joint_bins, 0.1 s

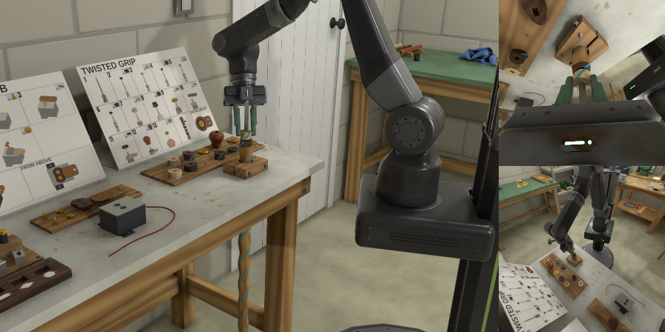R joints 16 38 84 21 74 44, 484 -106 114, -15 40 -91, -93 -36 0, 30. Torso joints 422. Base. Camera 169 1306 600, 20 -91 -37, -98 -22 2

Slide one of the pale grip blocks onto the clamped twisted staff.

128 128 128 128 128 128 0 128 128 128 128
